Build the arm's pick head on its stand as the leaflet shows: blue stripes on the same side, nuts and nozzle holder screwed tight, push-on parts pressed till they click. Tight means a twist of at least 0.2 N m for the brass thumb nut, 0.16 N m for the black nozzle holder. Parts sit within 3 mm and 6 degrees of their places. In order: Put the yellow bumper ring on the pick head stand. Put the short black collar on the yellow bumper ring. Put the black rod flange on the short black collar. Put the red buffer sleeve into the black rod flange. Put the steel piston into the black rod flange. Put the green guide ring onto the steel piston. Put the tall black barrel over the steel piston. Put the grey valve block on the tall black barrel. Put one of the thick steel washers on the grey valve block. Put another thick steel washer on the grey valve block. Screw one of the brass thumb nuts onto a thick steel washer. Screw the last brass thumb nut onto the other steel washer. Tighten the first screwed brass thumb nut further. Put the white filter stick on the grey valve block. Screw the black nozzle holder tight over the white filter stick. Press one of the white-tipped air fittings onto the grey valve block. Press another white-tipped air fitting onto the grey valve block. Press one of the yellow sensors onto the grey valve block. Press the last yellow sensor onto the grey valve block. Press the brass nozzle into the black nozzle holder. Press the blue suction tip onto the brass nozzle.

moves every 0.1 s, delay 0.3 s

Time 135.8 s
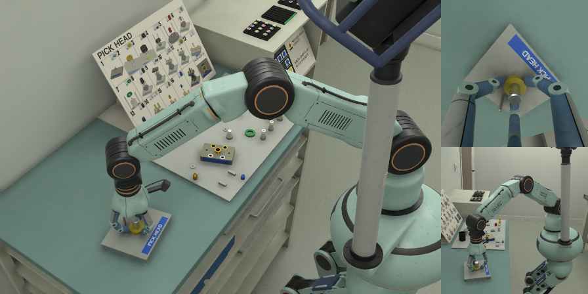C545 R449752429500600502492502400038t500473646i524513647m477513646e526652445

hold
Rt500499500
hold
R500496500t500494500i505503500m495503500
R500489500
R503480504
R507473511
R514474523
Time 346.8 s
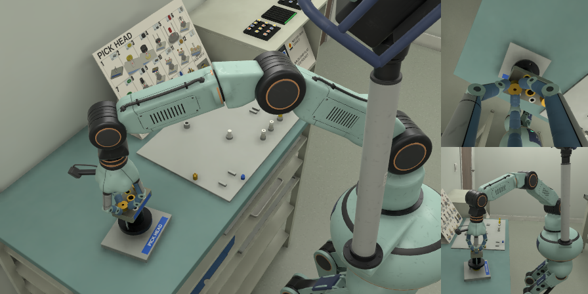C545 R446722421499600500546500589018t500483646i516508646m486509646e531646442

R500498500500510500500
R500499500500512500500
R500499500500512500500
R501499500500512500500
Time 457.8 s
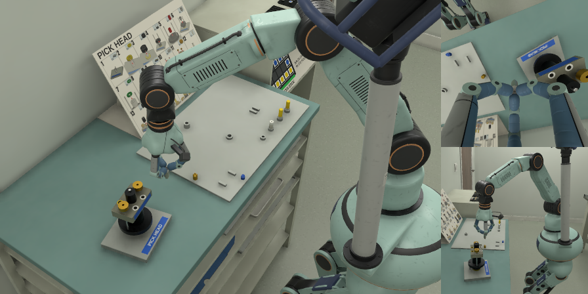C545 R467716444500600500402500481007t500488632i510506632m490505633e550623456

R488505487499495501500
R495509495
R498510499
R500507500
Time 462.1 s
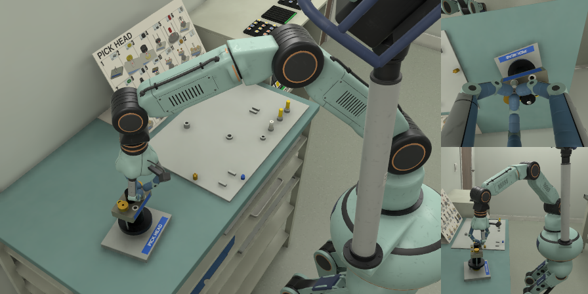C545 R456720431499600500406499465007t500488632i510506633m490505633e539634448

hold
hold
hold
hold
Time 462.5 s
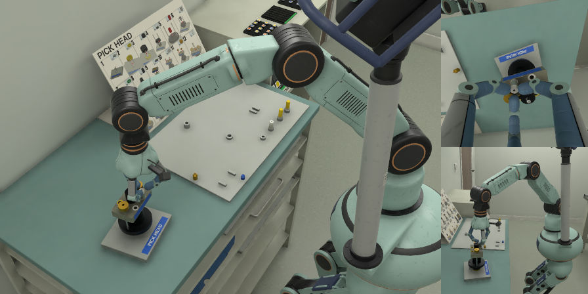C545 R456720431499600500406499465015t500484632i514508633m486507633e539634448

R500493500t500497501i503502500m497502500
R502487502
R512490512500499500500t500497500
R522498524500497500500
R529505533500496500500
R533509537500496500500
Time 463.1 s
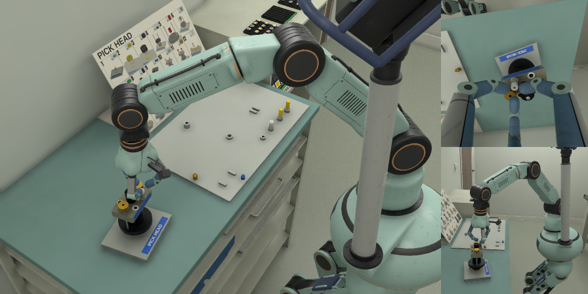C545 R457717432499600500406499465021t500482633i516509633m484509633e542631450

R535511538500496499500
R535512538500496499500
R535512538501497499500
R535512538501496500500
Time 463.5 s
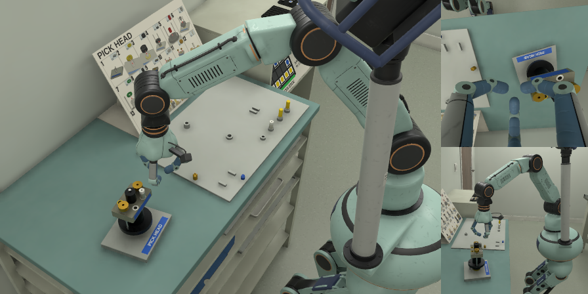C545 R469719447499600500409499459023t500481633i517510633m483510633e552622458

R535511537500496500500
R535511538500496499500
R535512538501496499500
R535512539501496499500
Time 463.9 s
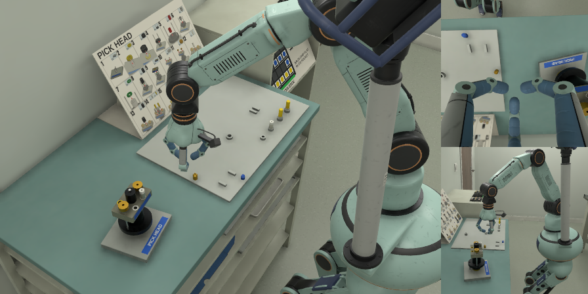C545 R482724462499600500411499455023t500481633i517510633m483510633e559618463

R535511538500496499500
R534511537500496499500
R534512538501496499500
R534512538501496499500
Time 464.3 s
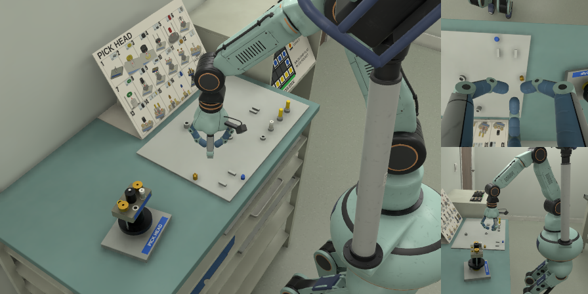C545 R498729479499600500414499449023t500481633i517510633m483510633e568614468

R534511537501497499500
R534511538501497500500
R534512538501496500500
R535512538501496499500
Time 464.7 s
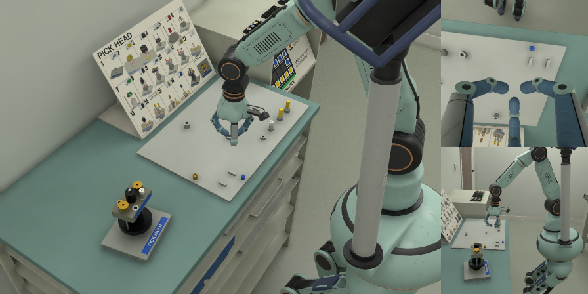C545 R514735497500600500417500444023t500481633i517510633m483510633e574612474

R534511537500496499500
R533511537500496499500
R528510532501497499500
R523508526501497499500
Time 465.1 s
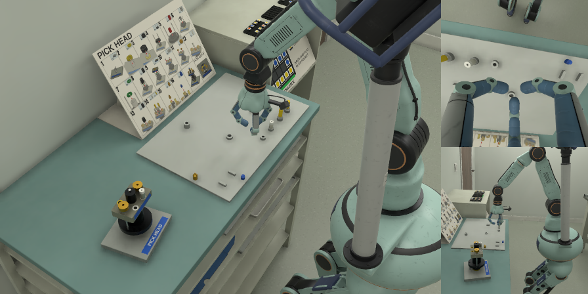C545 R530740514500600500421500439023t500481633i517510633m483510633e577613480

R516507518
R509507511501499500500
R504506505
R501504501
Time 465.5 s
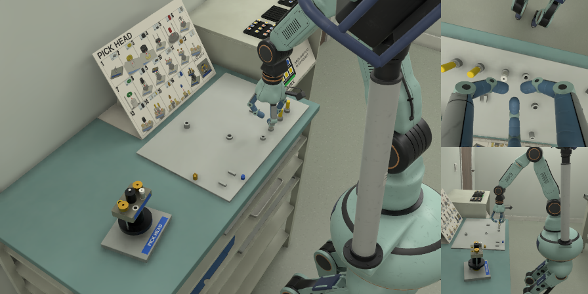C545 R541744527500600499424500435023t500481633i517510633m483510633e578614485

R500503500
hold
R500500500
hold
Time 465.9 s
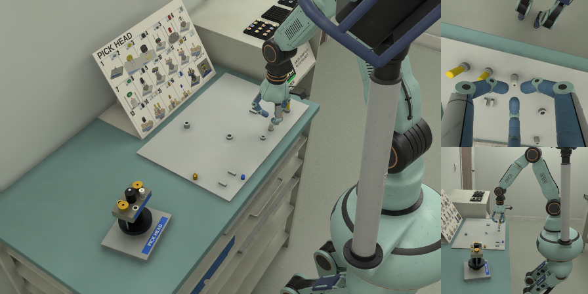C545 R543746529500600500424500435023t500481633i517510633m483510633e578615487

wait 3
R500504500
R500509500
R500510500
R500507500
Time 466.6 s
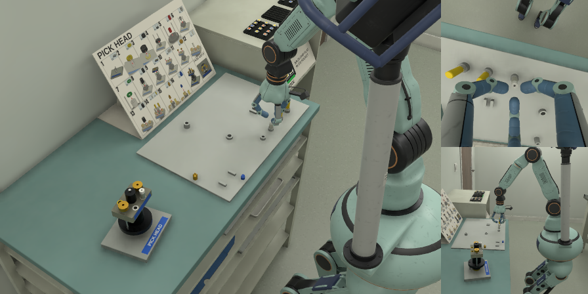C545 R543746529500600500424500435023t500481633i517510633m483510633e578615487

R500505500
R500504500
hold
hold
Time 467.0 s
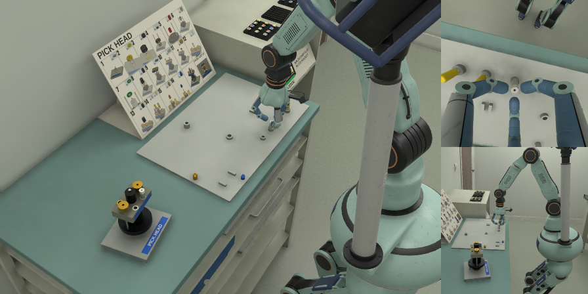C545 R543750529500600500424500435023t500481633i517510633m483510633e576617489

hold
Rt500506500i495497500m505497500
hold
Rt500505500i495497499m505497499
Rt500504500i495497499m505497499
Rt500504500i495497500m505497500
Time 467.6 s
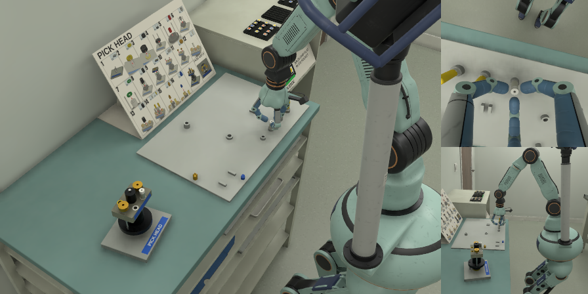C545 R543751529500600500424500435017t500484633i515508633m485508633e575617489

Rt500504500m504498500
Rt500502498i496498497m503498497
Rt500502497i495497495m504497495
R500497500
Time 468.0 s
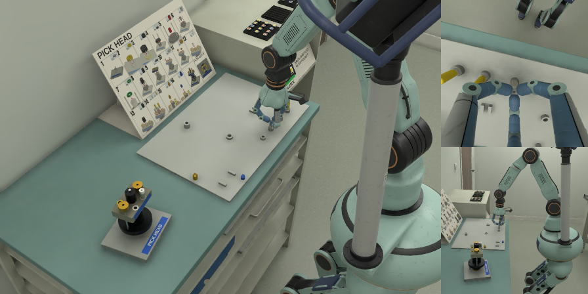C545 R543751529500600500424500435008t500488633i510506634m490506633e576617489

R500490499t500503498i496498497m504498497
R495484494i496498497m505498497
R486482484500499500500t500504497i495497496m506498496
R477482474500498500500
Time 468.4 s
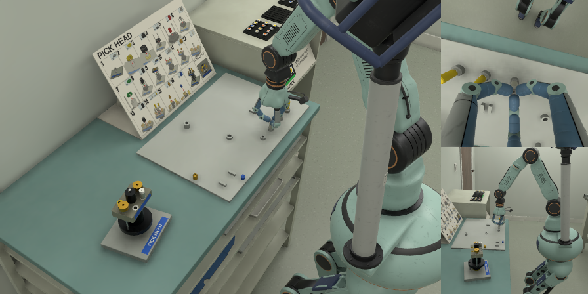C545 R543750529500600500424500435007t500488632i510505632m490505632e576617489

R471484467500497500500t500505497i493496495m507496495
R468485463499496500500
R468485463499496500500t500506496i492496494m508495494
R467485463499497500500i491495493m509495493
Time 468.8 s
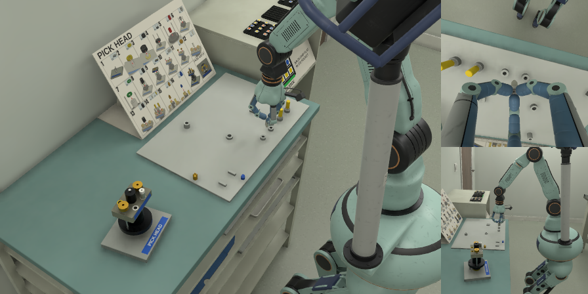C545 R536742521500600501425501433007t500488632i510505632m490506632e578613480

R468485463499497500500t500507495i490495493m510495493
R468485463499497501500
R467485463500496501500t500508494i489494491m511494491
R467485462499496500500
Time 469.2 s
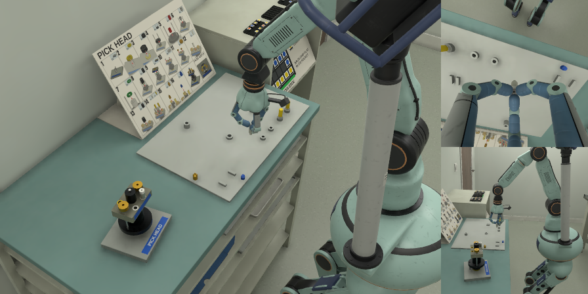C545 R522735504501600501429501429007t500488632i510505632m490505632e576611474

R467486462499497500500t500509494i488493490m512493490
R467486463499497501500
R468485463499496501500t500510493i487492489m514492489
R467484463499496500500
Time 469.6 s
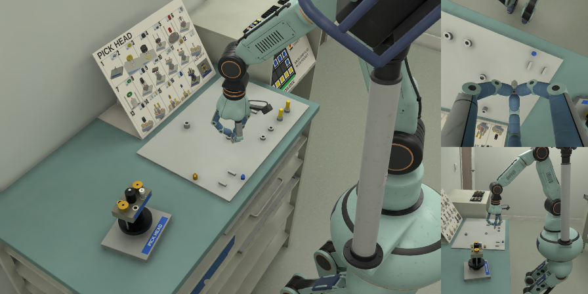C545 R509729490501600501433501426007t500488632i510505632m490506632e574611470

R467485464499497500500t500511492i485492488m515491488
R468486463499497501500
R468485462499497501500i484492487m515491487
R467485463500497500500
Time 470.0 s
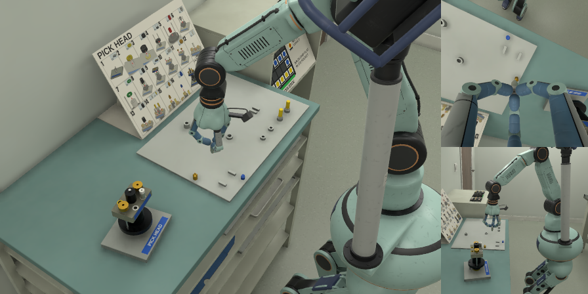C545 R494722471501600501437501422007t500488632i510505632m490506632e567614465

R467485463500496500500
R468486463499496500500
R468485463499497501500
R467485463499497501500
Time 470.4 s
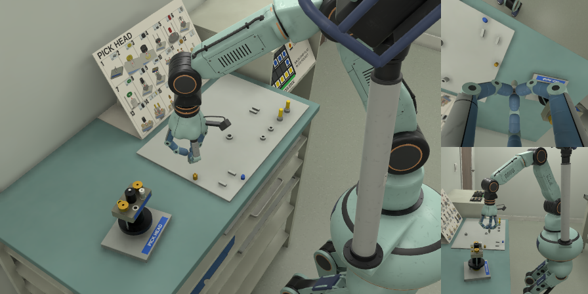C545 R479715455501600501441501420007t500488632i510505632m490505632e558618459

R467485463500496501500
R468490464500496500500
R470497465499497500500
R475508471499497501500
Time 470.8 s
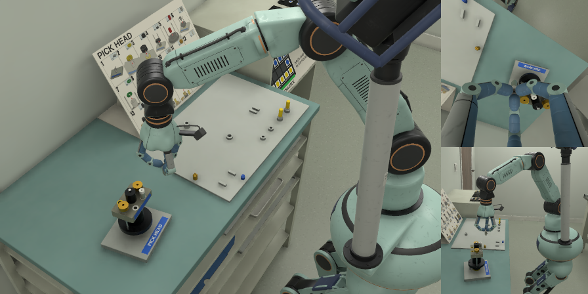C545 R465709438500600500445501416007t500488632i510505632m490505632e547626452

R483520482
R492524491
R497519497
R499512500
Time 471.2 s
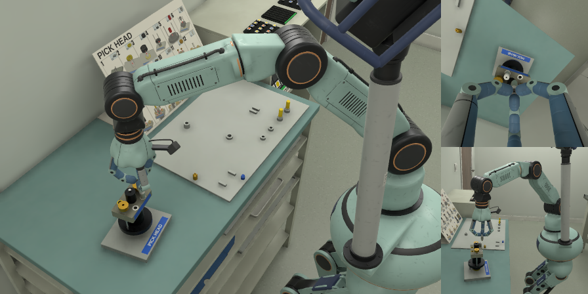C545 R455708425501600500449501414007t500488632i510505632m490505632e539634446

R500507500
R500504500
hold
hold
